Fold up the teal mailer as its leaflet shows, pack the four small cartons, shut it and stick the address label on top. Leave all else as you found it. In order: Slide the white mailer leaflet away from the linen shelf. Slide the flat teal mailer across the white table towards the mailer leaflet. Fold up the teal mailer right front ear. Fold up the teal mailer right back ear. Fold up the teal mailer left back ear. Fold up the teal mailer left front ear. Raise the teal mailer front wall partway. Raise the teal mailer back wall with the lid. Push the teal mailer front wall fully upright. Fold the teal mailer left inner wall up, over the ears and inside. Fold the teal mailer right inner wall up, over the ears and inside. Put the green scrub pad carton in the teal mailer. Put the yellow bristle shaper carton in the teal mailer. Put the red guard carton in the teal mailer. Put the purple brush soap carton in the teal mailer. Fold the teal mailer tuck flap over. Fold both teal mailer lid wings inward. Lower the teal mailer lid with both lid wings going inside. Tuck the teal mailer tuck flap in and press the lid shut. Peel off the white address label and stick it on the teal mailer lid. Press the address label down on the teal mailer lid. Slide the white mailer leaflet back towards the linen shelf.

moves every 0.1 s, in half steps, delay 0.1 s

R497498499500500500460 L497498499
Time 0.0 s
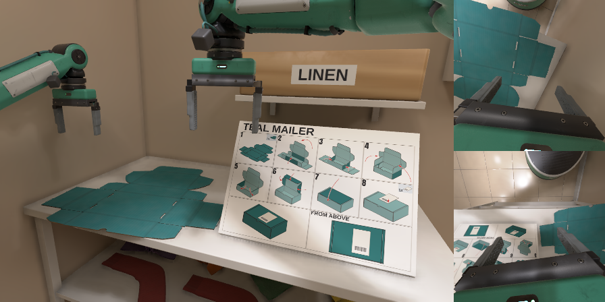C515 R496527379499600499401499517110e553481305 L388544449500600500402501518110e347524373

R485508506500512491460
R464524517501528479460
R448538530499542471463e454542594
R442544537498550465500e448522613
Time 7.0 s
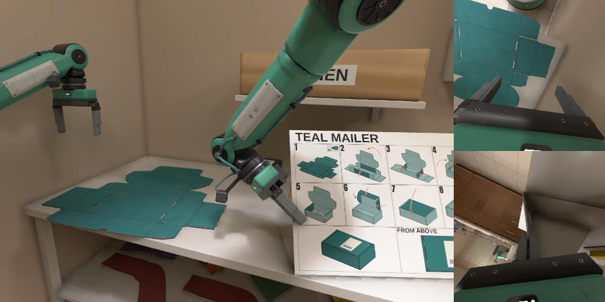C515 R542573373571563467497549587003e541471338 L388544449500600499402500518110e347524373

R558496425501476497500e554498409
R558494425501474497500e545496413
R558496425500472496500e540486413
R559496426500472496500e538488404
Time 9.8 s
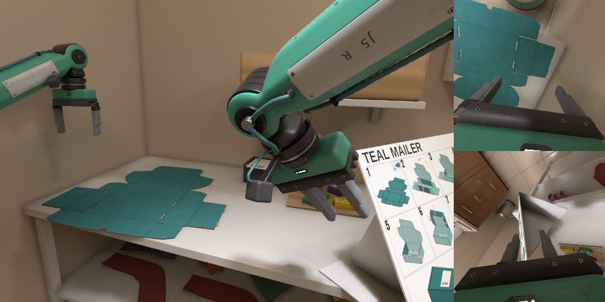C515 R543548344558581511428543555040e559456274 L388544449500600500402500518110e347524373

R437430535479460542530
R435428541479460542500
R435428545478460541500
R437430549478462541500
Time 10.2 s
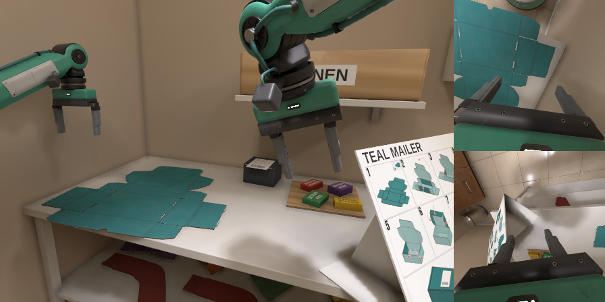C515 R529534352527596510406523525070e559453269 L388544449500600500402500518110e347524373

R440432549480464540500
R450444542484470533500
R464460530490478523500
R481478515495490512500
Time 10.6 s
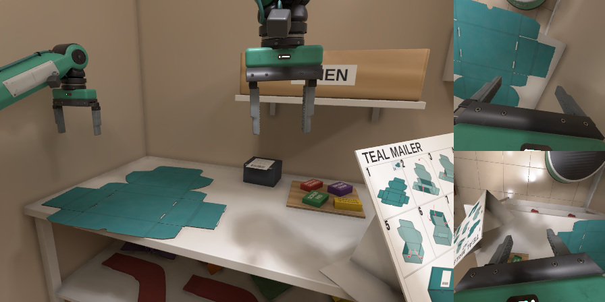C515 R519522362502600501400502502070e560452278 L388544449500600499402500518110e347524373

R492490502497496504500
hold
hold
hold
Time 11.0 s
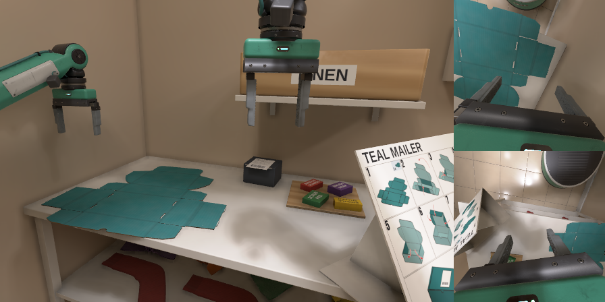C515 R519521362500600500400500500070e560452279 L388544449500600500402500518110e347524373

R497498499
R497500499
R497500499
R497500499
hold
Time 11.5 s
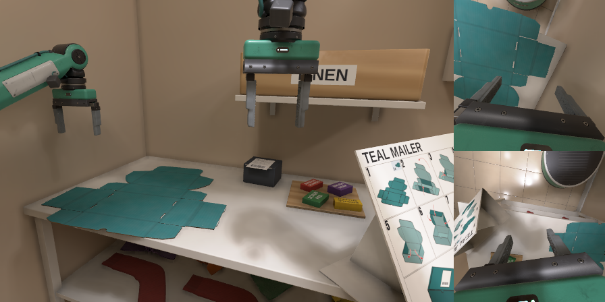C515 R519521362500600500400500500070e560452279 L388544449500600500402500518110e347524373

hold
hold
R496498497500502500500
R491498500502504504500
R481496503502508508500
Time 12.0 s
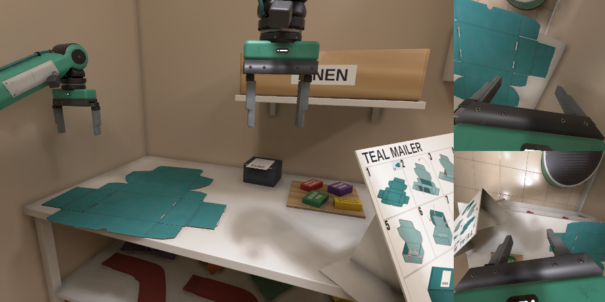C515 R518522363499600500400499501070e560452279 L388544449500600500402500518110e347524373

R470496507503512514500
R457494513503518519500
R444492518504526525500
R432488522503532532500e501492515 Le502496504
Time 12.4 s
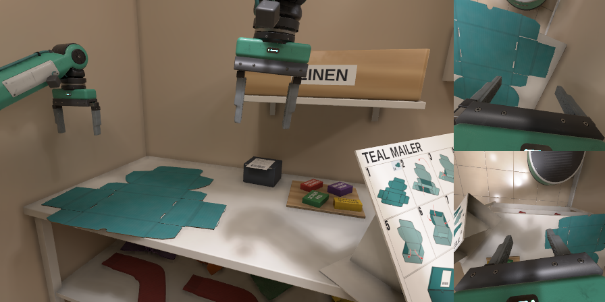C515 R510521365486599503402486514070e560452281 L388544449500600500402500518110e347524373

R423482522502538538500
R417472527500544543500
R408464532495550550500
R408454539490556555500
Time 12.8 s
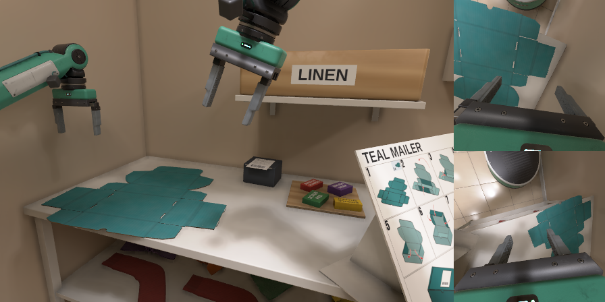C515 R493516371459590511420458544070e560451284 L388544449500600500402500518110e347524373

R406442545485562562500
R407430551477568568500
R415420558470570572500
R428414565463572576500
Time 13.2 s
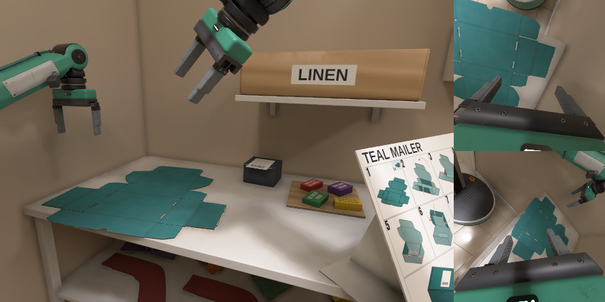C515 R473500384427563528484445582070e560452288 L388544449500600500402500518110e347524373

R442410571455574582500
R459408578447576589500
R476410585440576592500e500500530
R496418588433574596500e498500530
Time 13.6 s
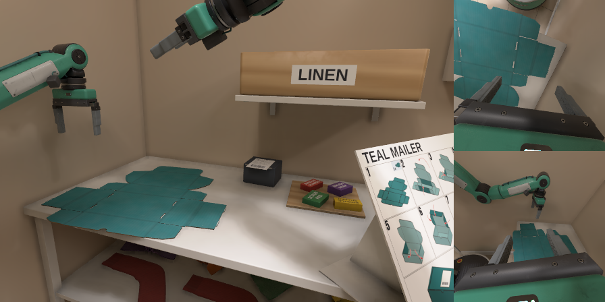C515 R466484399420533550548487587070e559452293 L388544449500600500402500518110e347524373

R514432587431572597500
R529450586427574602500
R543472582424572605500
R554496573423570603500
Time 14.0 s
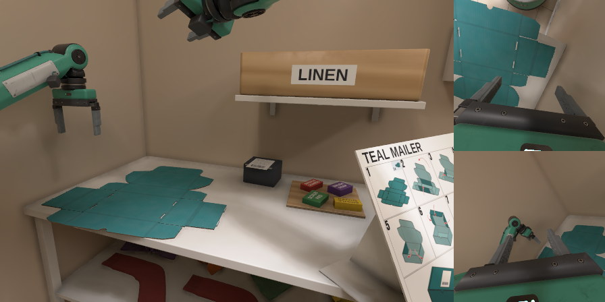C515 R471474417437514577562568539070e558453299 L388544449500600500402500518110e347524373

R561520561423570603500
R559538548424572601500e493512533
R552558531425574598500e492510536
R540568513427574590500e491508539
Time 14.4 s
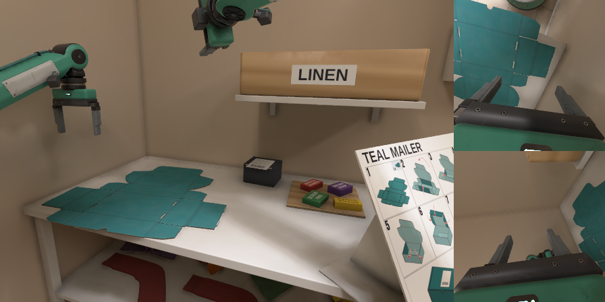C515 R484482428469528591498595470070e557455304 L388544449500600500402500518110e347524373

R531582490428574583500e492508536
R521584471431572575500
R512584453432570565500
R503580440434568555500
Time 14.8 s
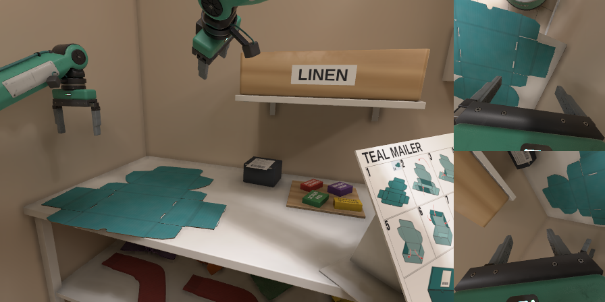C515 R489500423490562578431552450070e556457310 L388544449500600500402500518110e347524373

R494572429436566547500
R488564421439564539500
R484552418443558530500
R482538419448550521500
